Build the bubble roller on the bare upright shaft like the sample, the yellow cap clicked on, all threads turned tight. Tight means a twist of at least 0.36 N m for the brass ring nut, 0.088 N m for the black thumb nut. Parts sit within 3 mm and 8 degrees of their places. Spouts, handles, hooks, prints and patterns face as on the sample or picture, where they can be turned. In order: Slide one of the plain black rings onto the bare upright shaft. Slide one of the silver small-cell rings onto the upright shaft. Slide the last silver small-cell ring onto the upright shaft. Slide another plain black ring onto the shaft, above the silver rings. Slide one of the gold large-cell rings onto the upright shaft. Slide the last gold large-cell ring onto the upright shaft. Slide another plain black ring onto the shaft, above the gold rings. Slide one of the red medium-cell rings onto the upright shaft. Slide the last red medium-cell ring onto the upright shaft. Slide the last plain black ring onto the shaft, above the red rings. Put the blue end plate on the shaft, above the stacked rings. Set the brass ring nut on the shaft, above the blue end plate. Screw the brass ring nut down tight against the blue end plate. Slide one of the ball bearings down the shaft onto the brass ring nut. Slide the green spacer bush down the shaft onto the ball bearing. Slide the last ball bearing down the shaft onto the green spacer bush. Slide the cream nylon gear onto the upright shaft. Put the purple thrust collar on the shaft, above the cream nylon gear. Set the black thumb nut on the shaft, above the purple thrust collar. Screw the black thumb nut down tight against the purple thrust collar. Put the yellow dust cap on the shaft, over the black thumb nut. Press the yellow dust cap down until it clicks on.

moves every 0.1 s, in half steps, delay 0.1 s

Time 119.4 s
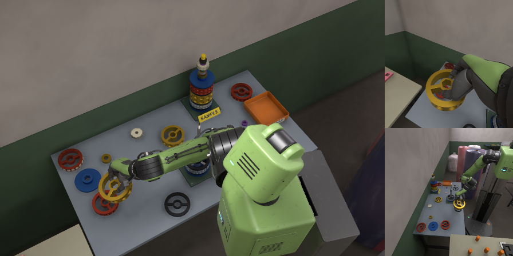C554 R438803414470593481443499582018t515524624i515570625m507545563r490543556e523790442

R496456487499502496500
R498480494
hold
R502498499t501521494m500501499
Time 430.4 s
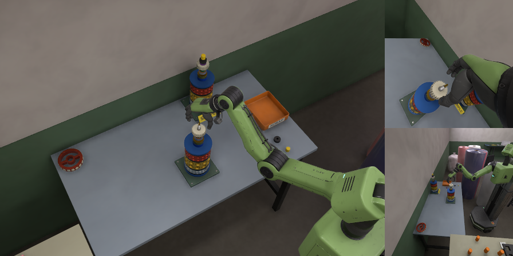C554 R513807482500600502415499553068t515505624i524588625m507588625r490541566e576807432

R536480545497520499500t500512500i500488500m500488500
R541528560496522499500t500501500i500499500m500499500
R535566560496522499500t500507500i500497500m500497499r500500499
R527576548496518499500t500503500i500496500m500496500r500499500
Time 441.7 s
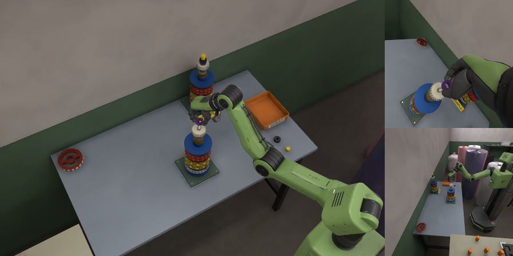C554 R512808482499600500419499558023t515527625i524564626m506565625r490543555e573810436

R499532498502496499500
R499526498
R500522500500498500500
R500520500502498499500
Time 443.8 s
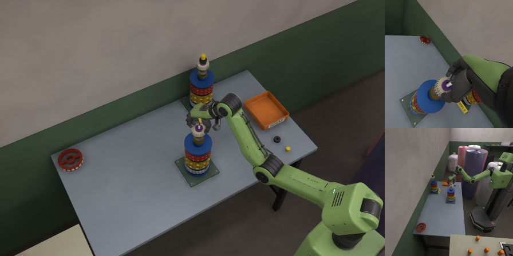C554 R512818482499600502416498555045t515517624i523578625m506574625r490541562e574819434

R502464499500502500500
R503450501500504500500
R503444501500504500500m500499500
R504444499500504500500
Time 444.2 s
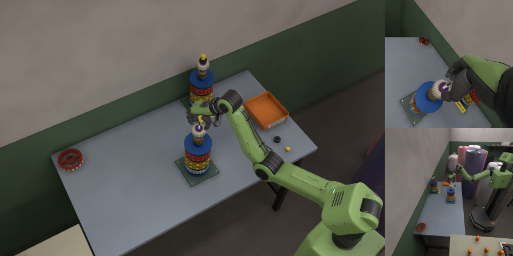C554 R513811482499600502417498556042t515518624i524575625m507576625r490540566e573814435

R504450499
R502470499500502500500
R500490500
hold
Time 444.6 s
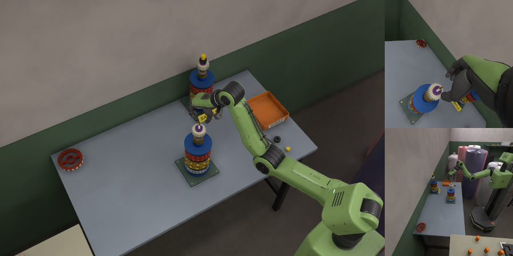C554 R513801482499600502419498558041t515518624i524575625m507575625r490540566e573806437

hold
hold
Rt500496501i499505501m499495497
Rt500487502i497516502m498479485
Rt500477500i495524500m499473469
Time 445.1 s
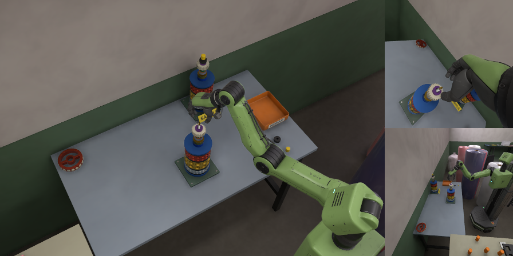C554 R513801482499600502419499558042t515517625i523576626m506573624r490540566e573806437

Rt500476498i494523497m501478457
Rt500483497i494514496m501490470
Rm501498484
Rm500499494
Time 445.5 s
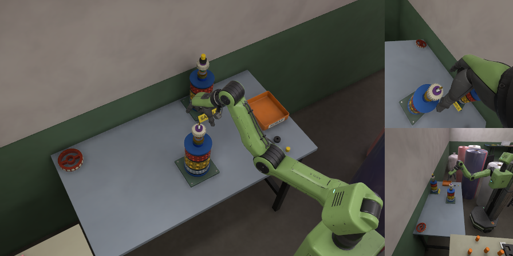C554 R513801482499600502419499558068t515491624i517604624m506544580r490540566e573806437

Rm500500497
R505504503501502502500t500505501i500495501
R522516514499506503500t500511501i500488501
R541530528499512503500t500513501i500488501
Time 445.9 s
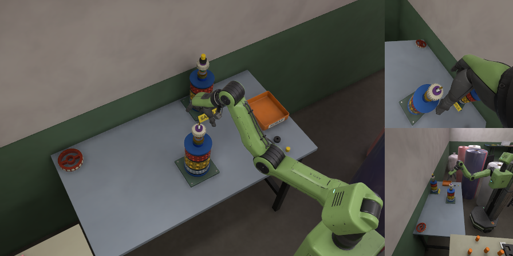C554 R514802482499600502419498559069t515489623i515604624m506543575r490540566e573806437

R561544538497520503500t500512500i500490499
R575554540497524503500t500512500i500489500
R582560536497524503500t500512500i500488500
R582564530498524501500t500507500i500492500
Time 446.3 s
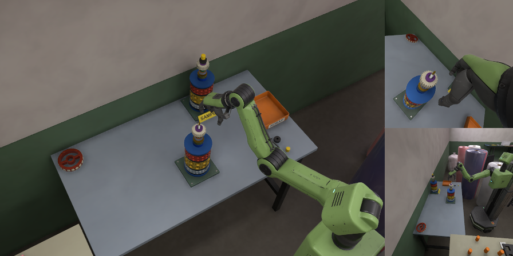C554 R526811489497600500428497569045t515506624i515587625m506544575r490540566e579818441

R584566524497526499500t500505500m500500499r500500499
R583564521497526499500t500501500i500496500r500499500
R584564518497526499500t500503500i500496500
R584566516499526498500t500503500r500500501
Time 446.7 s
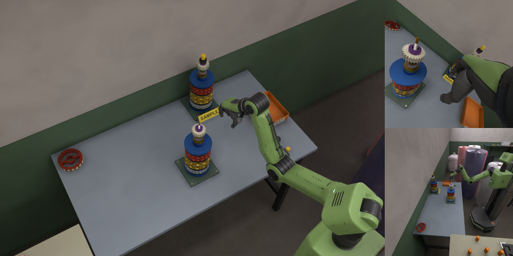C554 R544825494496600500442498582032t515514624i515579625m506544574r490540566e591834443

R583566514499526498500t500501500i500498500
R585566514499528496500t501506499i501493499m500500499r500501498
R585564514499528496500t500502500i500498500m500500501r500500499
R584564512501528496500i500502500m500500501
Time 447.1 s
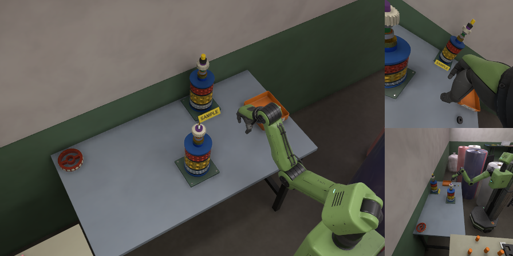C554 R562840497497600500460499592027t515517624i515574625m506543573r490540566e606848442

R584566510501528496500r500500501
R584566510501530496500
R584566512503530495500
R584566510503528495500
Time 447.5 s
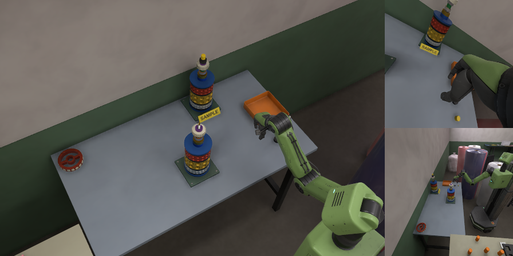C554 R580854500500600501481499598027t515518624i515576625m506543574r490540566e624857440

R584566510503528495500
R584568510501530496500
R579570516501532497500
R570568521500530500500
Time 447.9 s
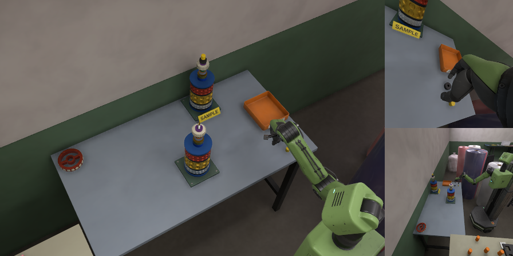C554 R599869502503600502504498600027t515518624i515576625m506543574r490540566e642862436

R552560523501526502500
R529546524499520504500
R513524515
hold
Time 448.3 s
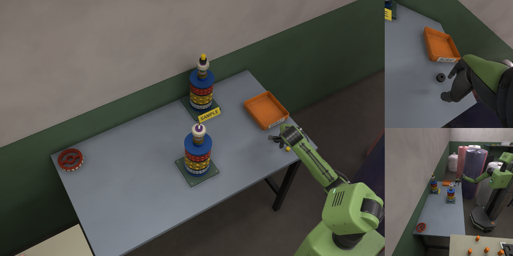C554 R610882507502600501523499597027t515518624i515576625m506543574r490540566e652863434

hold
hold
R500500500
hold
R498500513
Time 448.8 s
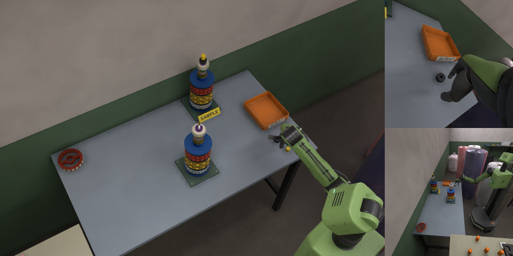C554 R610883507502600501524499597027t515518624i515576625m506543574r490540566e652863433

R495502535
R492512545499500503500
R491522543
R496528531501498502500
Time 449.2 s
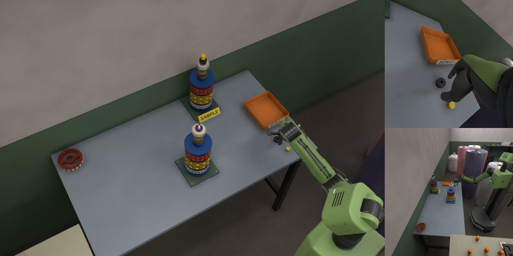C554 R609884514501600500524499597027t515518624i515576625m506543574r490540566e649861436

R498532513
R501530502501498502500
R500526500500496500500
R500516500
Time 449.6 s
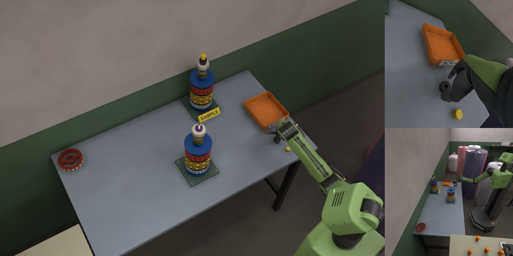C554 R609890518500600500523500597027t515518624i515576625m506543574r490540566e647861436

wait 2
R500500500
hold
Rt500506500i500496500
Rt500513500i500489500
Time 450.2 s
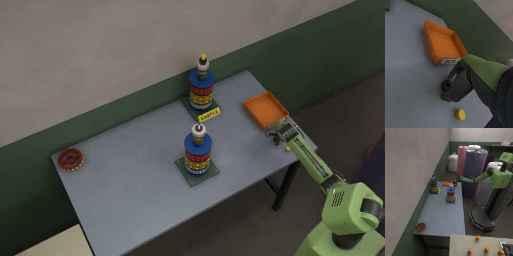C554 R609893518500600500521500598027t515518624i515576625m506543574r490540566e647862436

Rt500513500i500489500
Rt500510500i500489500
Rt500502499i500497499m500500499
Rt501508497i502491497m500500497r500500497
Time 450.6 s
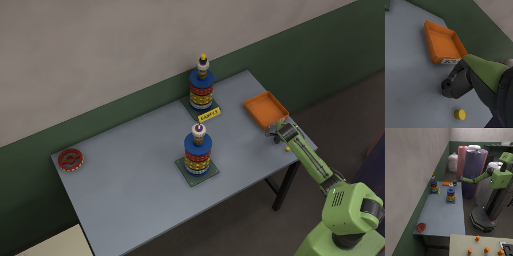C554 R609893518500600500521500598014t515527625i515569626m506543574r490540566e647862436

Rt502515495i503486495
Ri502487496m500500497r500500497
R499496498t501516495i501485496m500500497r500500497
R499482498500502500500t501516496m500500497
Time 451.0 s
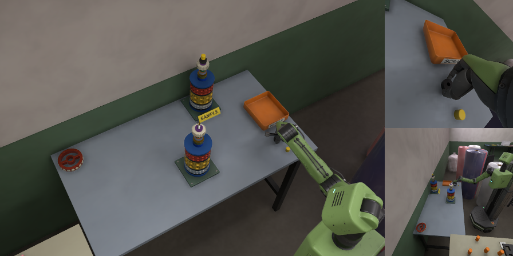C554 R609893518500600500521500598013t515527624i516568625m506544571r490541563e647862436

R500462500500504500500m500500497r500500497
R498436501502504499500
R491416497501500497500m500500497r500501497
R468408492501488496500
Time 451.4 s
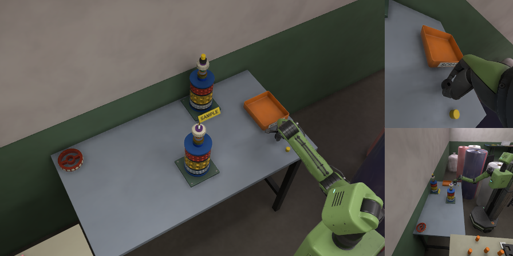C554 R609885518500600501524499597013t515528624i515568625m506544567r490541559e647860438

R447410488501476496500m500500497r500501498
R433418482499472498500
R425424479498470501500m500501498r500501499
R421426478498470501500
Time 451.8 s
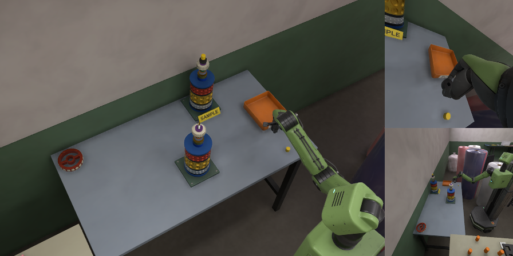C554 R599865515502600501509498600013t515528624i515568625m506544564r490542557e638856443

R419428479499470503500
R418430477499470503500
R418430477497470503500
R418430477497470503500
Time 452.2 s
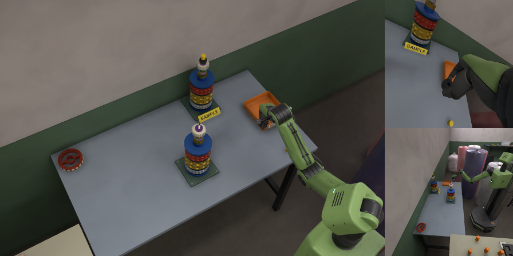C554 R582850510501600501486499599014t515528624i515568625m506545563r490543556e622851446

R418430475499470503500
R418430475499470503500
R418430475499470503500
R417432473501470502500
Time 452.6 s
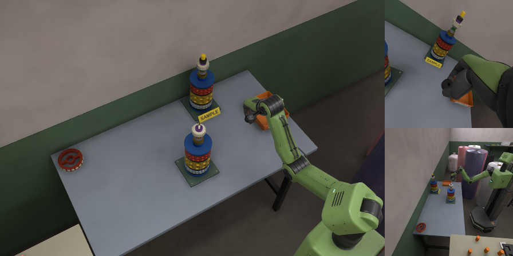C554 R564834505499600499464500593014t515528624i515568625m506545563r490543556e606841448

R416434471501470502500
R414434470501472502500
R416436469501474502500
R415438467501474502500
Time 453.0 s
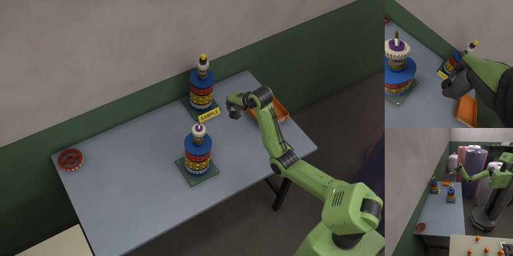C554 R546819499499600499444500583014t515528624i515568625m506545563r490543556e591827447

R413442462502474499500
R409450457502474499500
R413462455502476499500
R430478462502480499500
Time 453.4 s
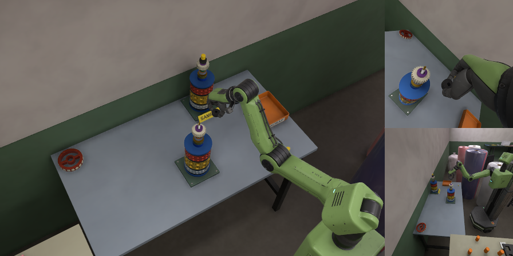C554 R527807491499600499428500570014t515528624i515568625m506545563r490543556e579813443

R450490470503486501500
R471498482501492502500
R487500492
R495500497
